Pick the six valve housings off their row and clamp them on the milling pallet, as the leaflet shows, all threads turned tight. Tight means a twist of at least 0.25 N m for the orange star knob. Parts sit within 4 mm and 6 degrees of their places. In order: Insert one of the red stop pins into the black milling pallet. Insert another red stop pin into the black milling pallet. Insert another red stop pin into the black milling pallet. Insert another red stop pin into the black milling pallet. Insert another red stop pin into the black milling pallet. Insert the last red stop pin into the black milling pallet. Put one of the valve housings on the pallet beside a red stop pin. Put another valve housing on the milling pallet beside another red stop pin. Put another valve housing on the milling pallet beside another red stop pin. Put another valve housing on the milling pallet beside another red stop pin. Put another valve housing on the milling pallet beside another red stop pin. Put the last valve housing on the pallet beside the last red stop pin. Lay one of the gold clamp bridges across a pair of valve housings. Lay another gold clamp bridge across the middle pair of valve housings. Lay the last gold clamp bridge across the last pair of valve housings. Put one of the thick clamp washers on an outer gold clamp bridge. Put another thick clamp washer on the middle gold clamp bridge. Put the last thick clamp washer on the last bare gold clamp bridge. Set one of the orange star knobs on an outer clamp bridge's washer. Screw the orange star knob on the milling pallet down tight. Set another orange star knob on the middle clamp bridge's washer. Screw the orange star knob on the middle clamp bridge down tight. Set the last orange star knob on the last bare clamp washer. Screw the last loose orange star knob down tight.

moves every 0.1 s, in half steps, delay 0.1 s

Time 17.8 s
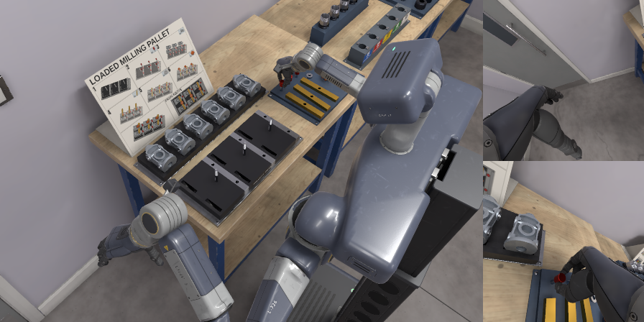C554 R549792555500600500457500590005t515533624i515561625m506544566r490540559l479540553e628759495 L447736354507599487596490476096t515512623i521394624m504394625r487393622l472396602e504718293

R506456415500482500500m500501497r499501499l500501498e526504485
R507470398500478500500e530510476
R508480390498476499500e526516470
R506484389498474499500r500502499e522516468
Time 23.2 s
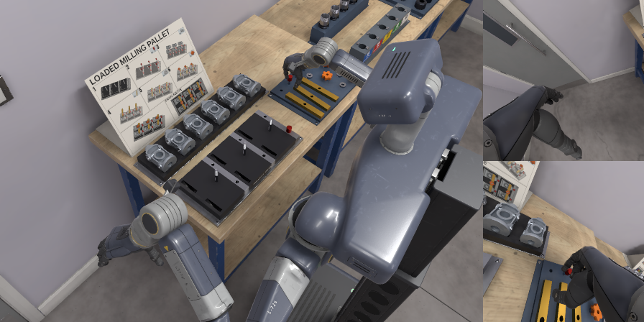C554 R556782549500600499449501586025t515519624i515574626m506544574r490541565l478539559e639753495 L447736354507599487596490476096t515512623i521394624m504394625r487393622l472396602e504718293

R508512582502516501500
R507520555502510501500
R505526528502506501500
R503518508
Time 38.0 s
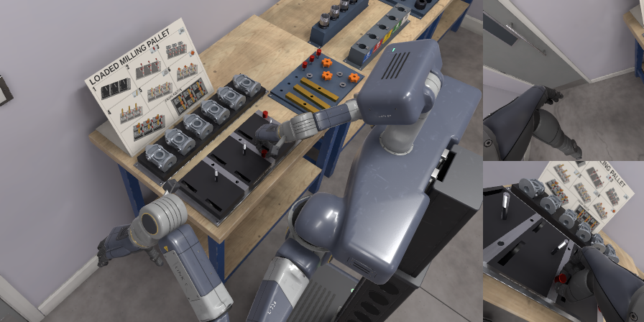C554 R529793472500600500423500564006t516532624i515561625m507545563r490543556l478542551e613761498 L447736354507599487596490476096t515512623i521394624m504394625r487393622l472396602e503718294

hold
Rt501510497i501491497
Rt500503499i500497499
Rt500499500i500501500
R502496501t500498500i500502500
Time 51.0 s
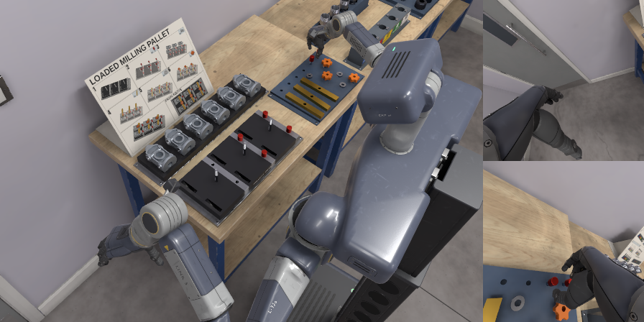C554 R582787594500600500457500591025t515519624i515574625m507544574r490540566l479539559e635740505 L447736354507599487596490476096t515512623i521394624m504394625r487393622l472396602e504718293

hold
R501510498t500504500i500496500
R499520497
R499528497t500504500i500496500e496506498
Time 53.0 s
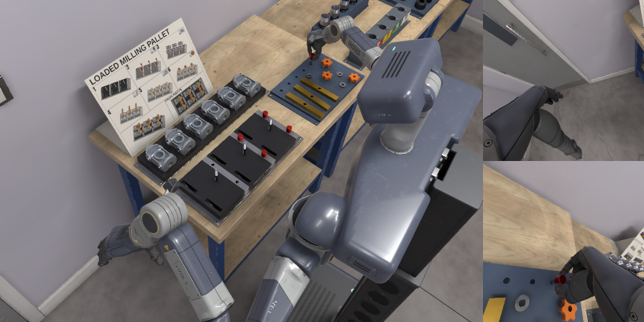C554 R581790592500600500458500591006t515531624i516559625m507544570r490540562l479539556e635742504 L447736354507599487596490476096t515512623i521394624m504394625r487393622l472396602e504718293

R466460428500494500500m500500497r500500497l500500498e531498485
R459470413500492500500t502514496i502486495m500500497r500501497l500500498e529504482
R455476407500492500500e523510482
R454478406497492501500m500500497r500501498l500501498e515510485
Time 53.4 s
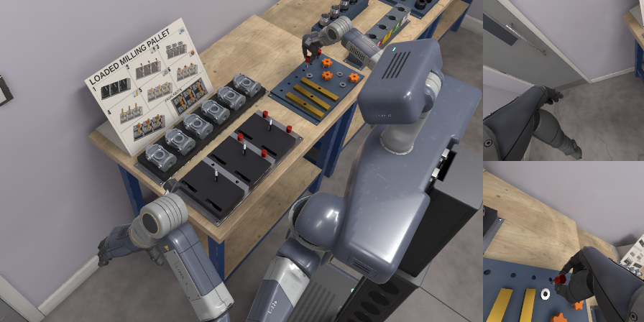C554 R573782577500600501454499589006t515531624i516560625m507544566r490540559l479540553e641742500 L447736354507599487596490476096t515512623i521394624m504394625r487393622l472396602e504718293

R454478406497492501500e509508489
R454476404498492499500e505506493
R456476405498492499500m500501498r500501499l500501499e499504497
R455476407500492500500e495502502
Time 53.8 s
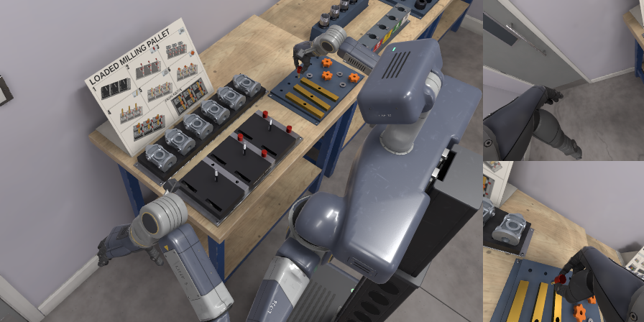C554 R562778556500600501449500586006t515531624i516560625m507544564r490541557l478541552e644744497 L447736354507599487596490476096t515512623i521394624m504394625r487393622l472396602e503718294

R454476406500492500500e488502508
R454478406497490501500r500501499e482500512
R455478407497492501500e476498516
R455476407498492499500e466496522
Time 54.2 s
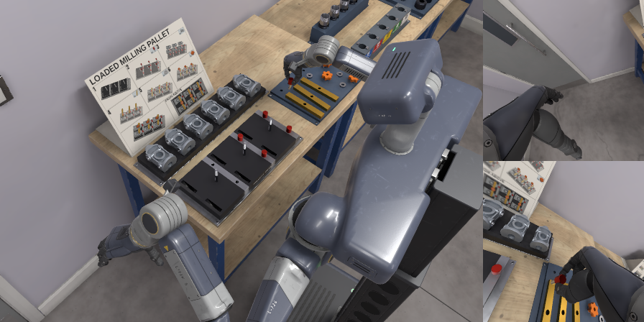C554 R552773536500600500443499582006t515531624i516560625m507545563r490542556l478542551e642744498 L447736354507599487596490476096t515512623i521394624m504394625r487393622l472396602e503718294

R455476408500492500500e458496526
R455476408500492500500e451492529
R455480407498492499500e441492531
R455484407498492499500e430492531
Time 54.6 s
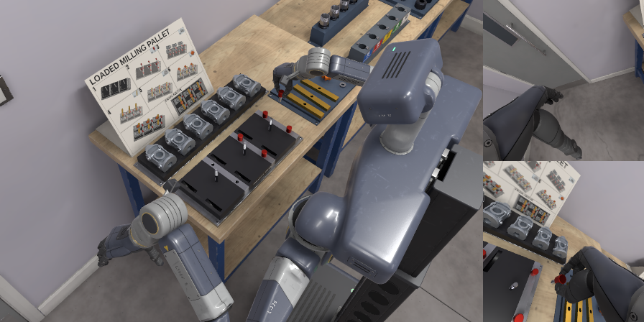C554 R542768515500600501439499579006t515531624i516560625m507545563r490542556l478542551e634743504 L447736354507599487596490476096t515512623i521394624m504394625r487393622l472396602e504718294

R454490406500492500500e421496527
R454498404500492500500e414498522
R456510405498492499500e409502513
R455516407498490499500e406506505
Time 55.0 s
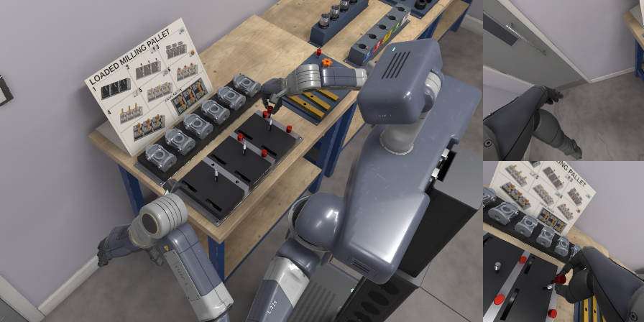C554 R531767495500600500434500575006t515531624i516560625m507545563r490542556l478542551e617742509 L447736354507599487596490476096t515512623i521394624m504394625r487393622l472396602e504718294

R455520407500490500500e404510495
R455522408499492502500e402510486
R456522409499492502500e403510478
R457524407500492500500e402510471
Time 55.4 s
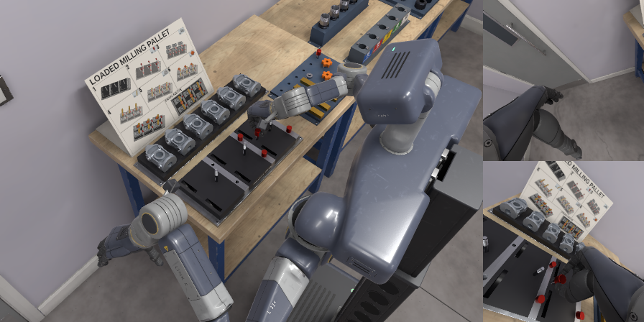C554 R521771474500600500429500571006t515531624i516560625m507545563r490542556l478542551e596744509 L447736354507599487596490476096t515512623i521394624m504394625r487393622l472396602e504718293

R457524407500492500500e405510463
R458526410500492500500e412510456
R460524417499494502500e424510454
R466524427499494502500e438508456
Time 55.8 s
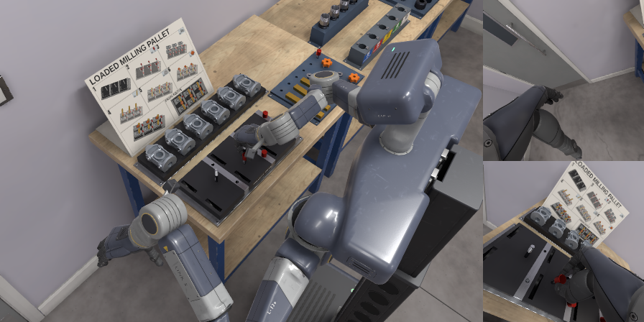C554 R511777454501600500425500566006t515531624i516560625m507545563r490542556l478542551e575746501 L447736354507599487596490476096t515512623i521394624m504394625r487393622l472396602e504718293

R479528452t503514496r499501500e463510469
R491528476e487510484
R499518493497498501500
hold
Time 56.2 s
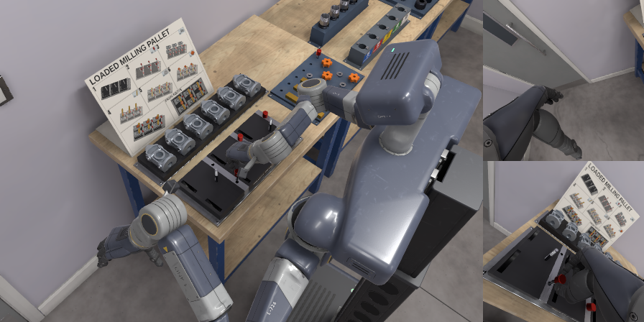C554 R506783445500600500424500565006t516531624i516560625m507545563r490543556l478542551e566748494 L447736354507599487596490476096t515512623i521394624m504394625r487393622l472396602e504718293

hold
R503498499
R503500499
R504508502
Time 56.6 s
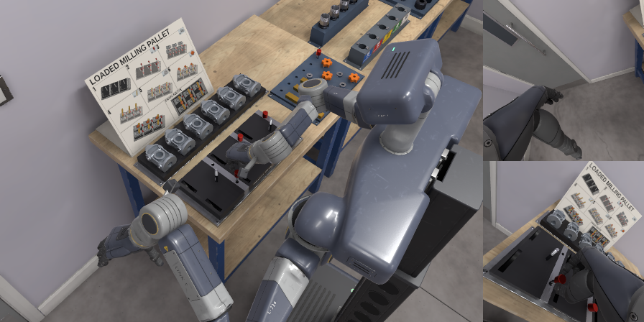C554 R506783445500600499423500564006t516531624i516560625m507545563r489543556l478542551e566749494 L447736354507599487596490475096t515512623i521394624m504394625r487393622l472396602e504718293

R504518502
R504526502
R504528502
R504534502
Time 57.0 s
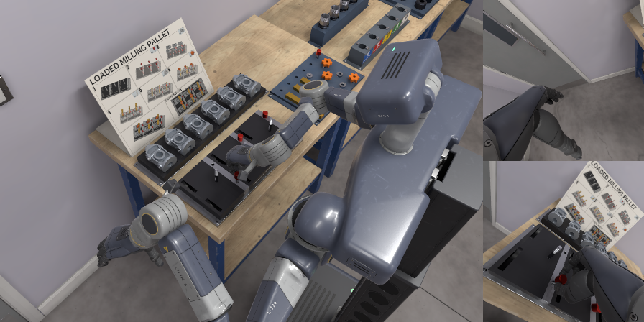C554 R506787445500600499424500564006t516531624i516559625m507545563r489543556l478542551e568750494 L447736354507599487596490476096t515512623i521394624m504394625r487393622l472396602e504718293

R502536501501500498500
R502522501
Rt499507497
R504508500t499507498
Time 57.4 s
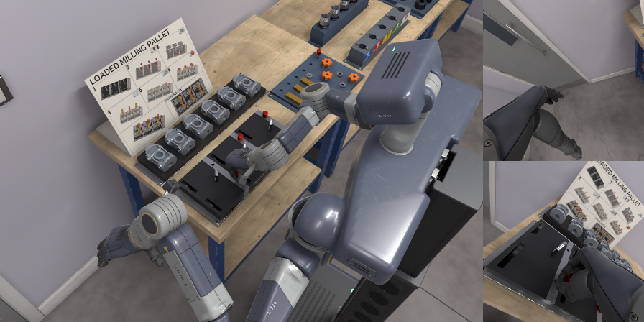C554 R506792446500600500424500565000t518539622i517550622m507546561r489543556l478542551e569752493 L447736354507599487596490476096t515512623i521394624m504394625r487393622l472396602e504718293

Ri501495499
hold
Rt499508497i501494498
Rt499509497i501493497
hold
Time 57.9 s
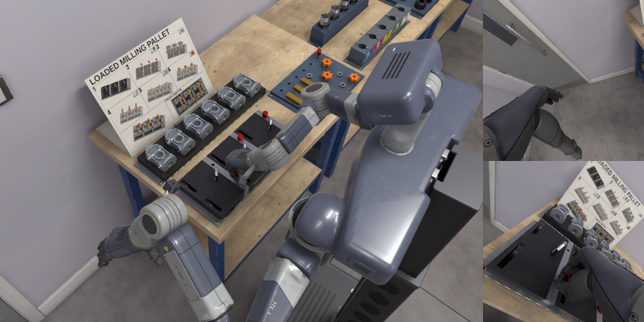C554 R506792446500600500424500565000t518538623i517550623m507546561r489543556l478542551e569752493 L447736354507599487596490476096t515512623i521394624m504394625r487393622l472396602e504718294

Rt498501500i500502501m499500500r500501498l500501499
R504506500t498504499i500498500m500499502r501500500l501500500
R505496498t499510497i501493497m500499503r500499501e495492502
R507482499m500499503r500499501
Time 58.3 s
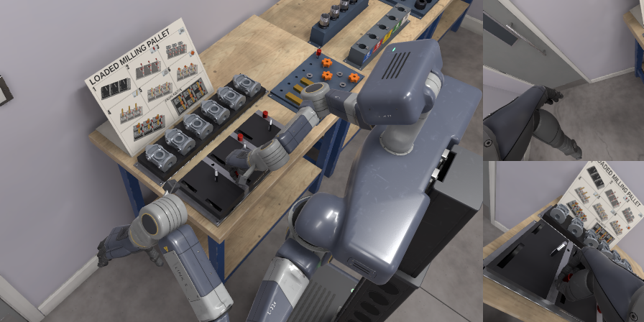C554 R506792446500600500424500565000t517538623i517550624m507546561r490543556l478542551e569752493 L447736354507599487596490476096t515512623i521394624m504394625r487393622l472396602e504718294

R504470500t499508498i501494498
R504466500t500506498i501495498r500501499
R504468500t498498501i499504502m500498508r500498507l500498506
R503472499t499501501i500501502m500498511r500497510l500497509
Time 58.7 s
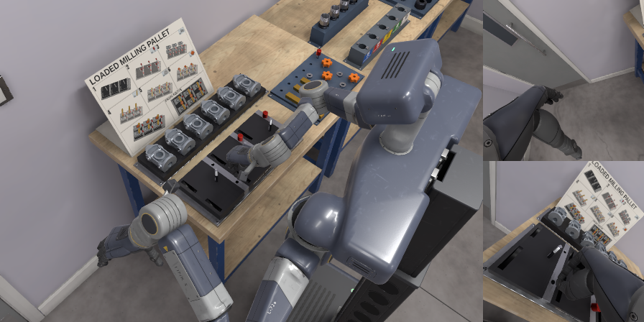C554 R506786445500600500423500564000t516539623i517550624m506545564r490543556l478542551e568750494 L447736354507599487596490476096t515512623i521394624m504394625r487393622l472396602e504718293

R502482501
Rt500503501i501497500
Rt500503500i500498499
Rt500506498i501492497m500500499r500501499l501501499
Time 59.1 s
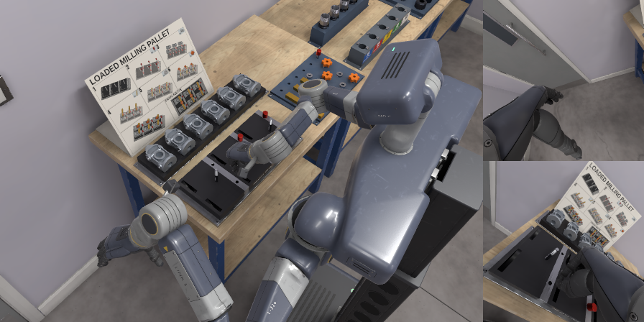C554 R506783445500600500424500564000t515540625i517552626m506543574r490540566l478539560e566749494 L447736354507599487596490476096t515512623i521394624m504394625r487393622l472396602e504718293

Rt500505498i500494498m500500497r500500497l501500497
Ri501494498r500500498l501500498
R504496502503496499500t500501499i500498499r500500498
R505494504503490497500t500492500i499509501m500500501r500500501l500500501
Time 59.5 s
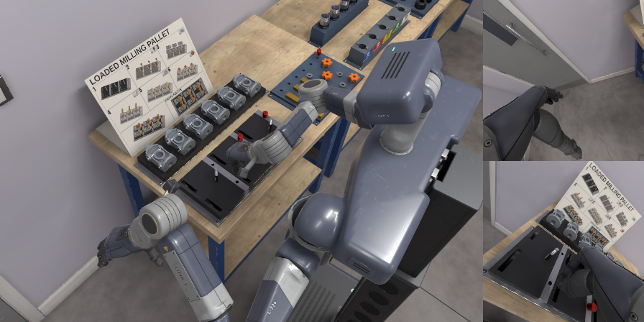C554 R506783445501600500423500564000t515540624i517551625m506543571r490540564l479539558e566749494 L447736354507599487596490476096t515512623i521394624m504394625r487393622l472396602e504718293

R504490506507480494500t500482500i498520501m500500503r500500502
R506486507511474494500t500481500i498521500l500500502
R508484508512470492500i499514499
R507484509514468493500
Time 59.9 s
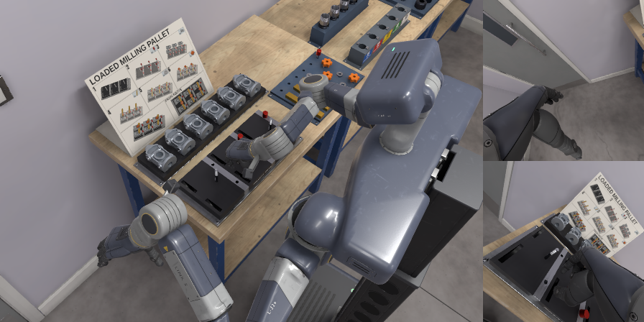C554 R507781447504600507414500551019t515523624i515570626m506543574r490540566l479539559e567746496 L447736354507599487596490476096t515512623i521394624m504394625r487393622l472396602e504718293

R508484508514466493500e504466521
R508486508516466494500i500501500
R507486509515466496500
R509488508514466497500
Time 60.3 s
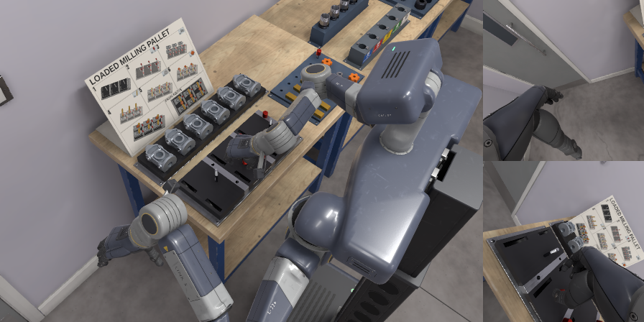C554 R508778449506598520404500528024t515519624i515574625m506543574r490540566l479539560e567739500 L447736354507599487596490476096t515512623i521394624m504394625r487393622l472396602e504718293

R509490508516468498500
R509490508516468498500
R509492508515466500500e517470521
R509492508515466500500
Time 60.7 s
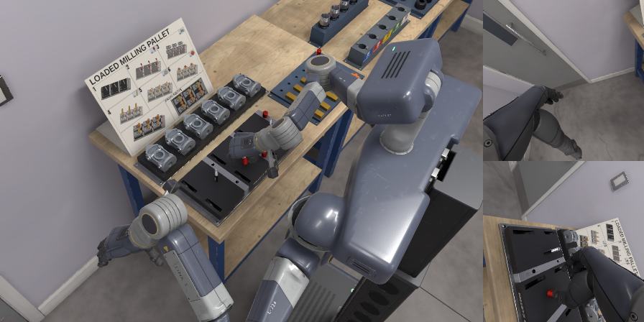C554 R509775451501595532400500503024t515519624i515574625m506543574r490540566l479539560e570734504 L447736354507599487596490476096t515512623i521394624m504394625r487393622l472396602e504718293

R510494511516468503500
R511494509516468503500
R511496509516466503500
R510498511515466505500
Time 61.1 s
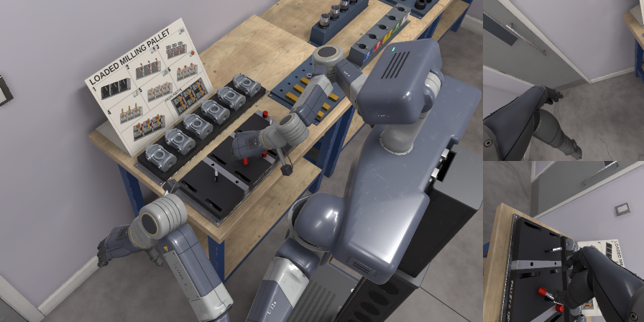C554 R511774454490590543403500477025t515519624i515574625m506543574r490540566l479539560e575728508 L447736354507599487596490476096t515512623i521394624m504394625r487393622l472396602e504718293

R510498511515468506500e539474521
R510498511514468508500e541470520
R511500509512466507500
R513502510512466507500
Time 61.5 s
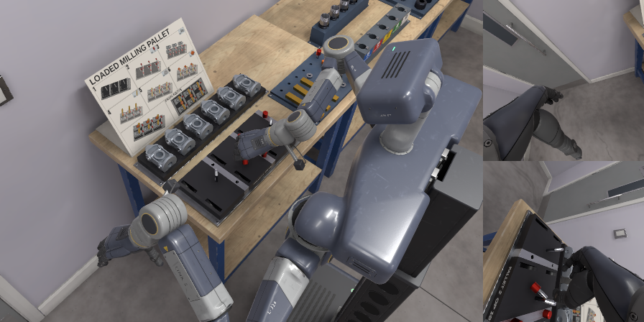C554 R512774456474583549411500454024t515519624i515574625m506543574r490540566l479539560e583723513 L447736354507599487596490476096t515512623i521394624m504394625r487393622l472396602e504718293

R512504512513466510500
R512504514513468510500
R512504512511468509500
R510506511510466511500
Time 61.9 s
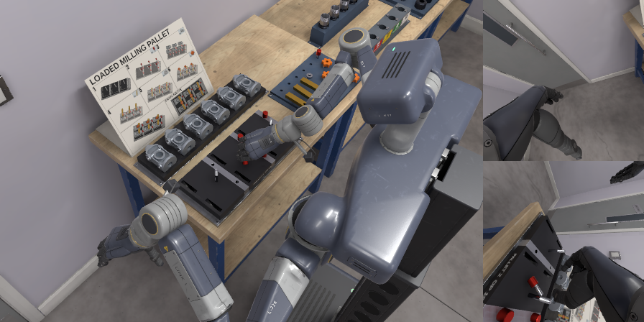C554 R513774459457576548426500433024t515519624i515574625m506543574r490540566l479539560e595718516 L447736354507599487596490476096t515512623i521394624m504394625r487393622l472396602e504718293

R512508514510466513500
R512510514510466513500
R510520513508470512500
R507536509506476511500
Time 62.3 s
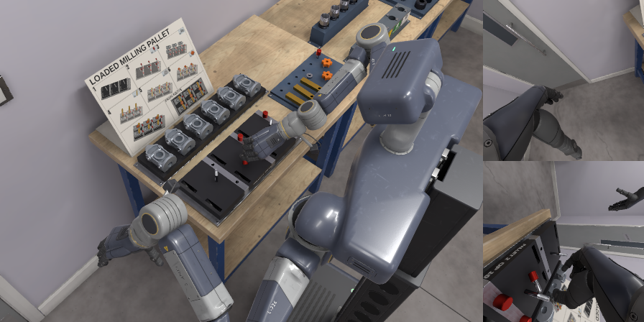C554 R514776461438568540445500416024t515519624i515574625m506543574r490540566l479539560e608715517 L447736354507599487596490476096t515512623i521394624m504394625r487393622l472396602e504718293

R507544505503484508500
R504544502
R502530501
R503512499
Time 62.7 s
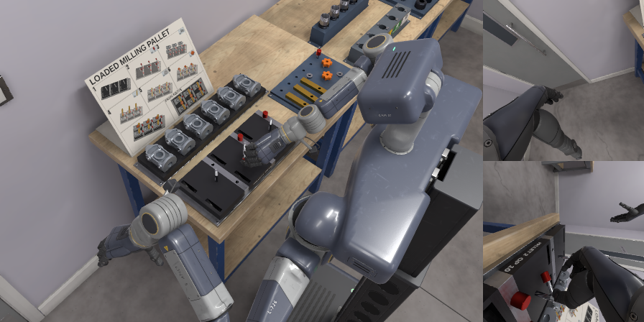C554 R515785462432564536454500411024t515519624i515574625m506543574r490540566l479539560e615723515 L447736354507599487596490476096t515512623i521394624m504394625r487393622l472396602e504718293

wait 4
R502498501
hold
hold
R502500501500502500500
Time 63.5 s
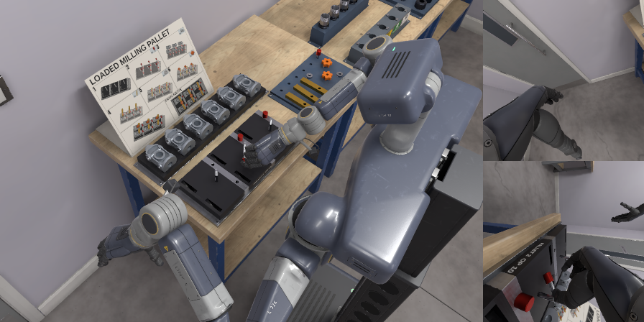C554 R515786462432564536454500411024t515519624i515574625m506543574r490540566l479539560e616724515 L447736354507599487596490476096t515512623i521394624m504394625r487393622l472396602e504718293

R502500501500508500500
R501500498498514499500
R501500498499520497500e489528495
R501500498499522497500
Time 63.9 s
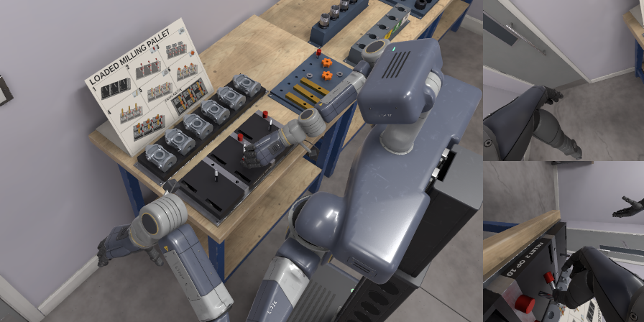C554 R515786462435565540447500415024t515519624i515574625m506543574r490540566l479539560e616727515 L447736354507599487596490476096t515512623i521394624m504394625r487393622l472396602e504718293

R499500497500524500500
R499500497500524500500
R501500498499524497500
R501500498499522497500
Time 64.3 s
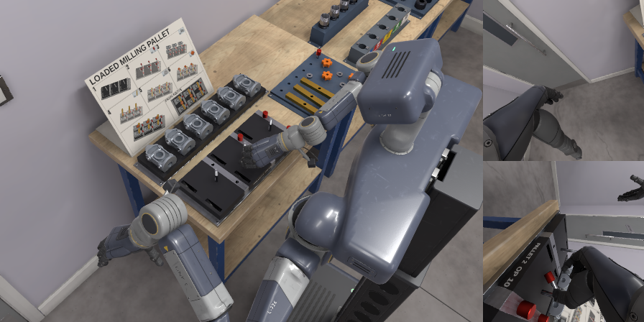C554 R514786462444566551433500426024t515519624i515574625m506543574r490540566l479539560e613736512 L447736354507599487596490476096t515512623i521394624m504394625r487393622l472396602e504718293

R499500497498522499500
R498500499498524499500
R498500499500524500500
R498500499500524500500e469538480
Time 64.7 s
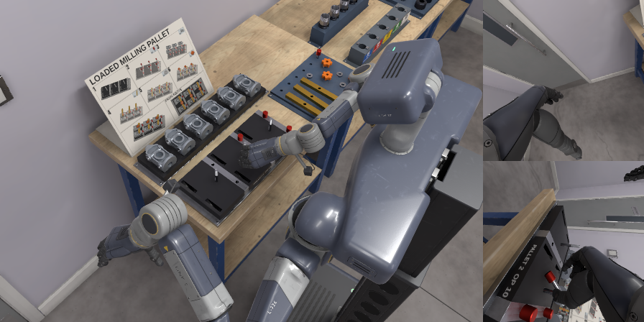C554 R514786462455567559421500439024t515519624i515574625m506543574r490540566l479539560e609746508 L447736354507599487596490476096t515512623i521394624m504394625r487393622l472396602e504718293

R498500499498524499500
R498500499498522499500
R498500499498522499500
R498500499498524499500
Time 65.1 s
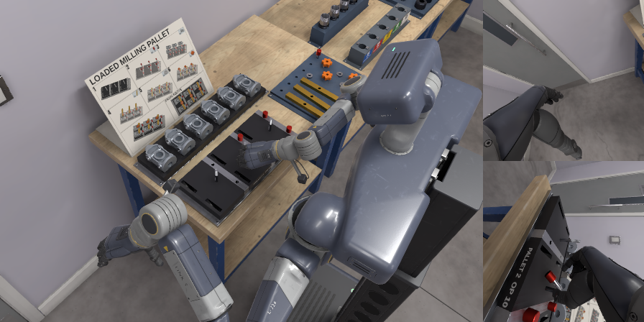C554 R514787463466568565411500454024t515519624i515574625m506543574r490540566l479539560e603754504 L447736354507599487596490476096t515512623i521394624m504394625r487393622l472396602e504718293

R500500500498524499500
R500500500500522500500
R498500499500522500500
R498500499498524499500
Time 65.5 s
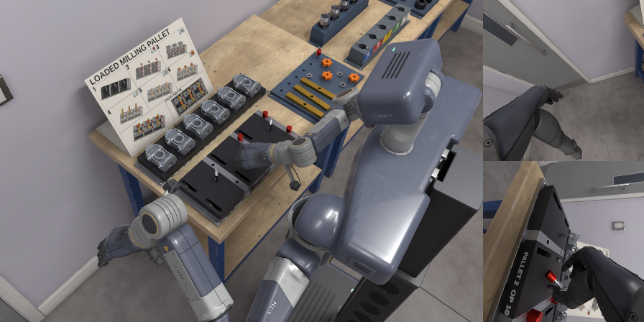C554 R513787463478569569405500470024t515519624i515574625m506543574r490540566l479539560e597761497 L447736354507599487596490476096t515512623i521394624m504394625r487393622l472396602e504718293

R498500499498524499500
R500502500500522500500
R499510502500520500500
R500518500497516501500
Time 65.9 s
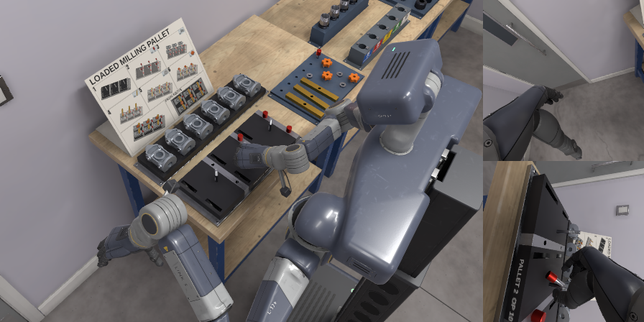C554 R513788463491570571401500487024t515519624i515574625m506543574r490540566l479539560e591767490 L447736354507599487596490476096t515512623i521394624m504394625r487393622l472396602e504718293

R502522501
R504524502500502500500
R504516502
hold
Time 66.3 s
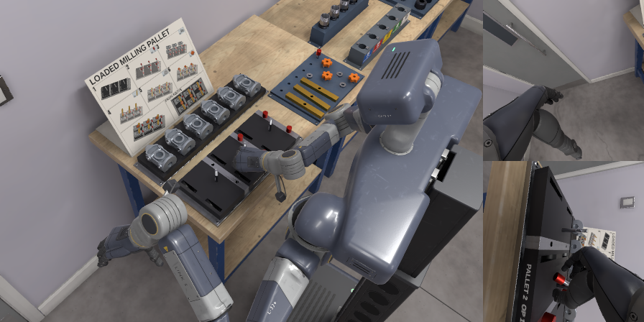C554 R513793463495571570400500493024t515519624i515574625m506543574r490540566l479539560e591769487 L447736354507599487596490476096t515512623i521394624m504394625r487393622l472396602e504718293

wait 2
Rt500505500i500495500
hold
Ri500495500
Rt500503500i500495500
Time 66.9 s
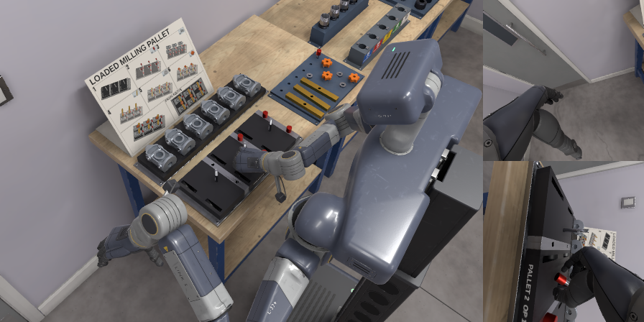C554 R513793463495571570400500493019t515523624i515571625m506543574r490540566l479539560e591769487 L447736354507599487596490476096t515512623i521394624m504394625r487393622l472396602e504718293

Rt500503500i500495500
Rt500503500i500495500
Rt500504500i500495500
Rt500504500i500495500
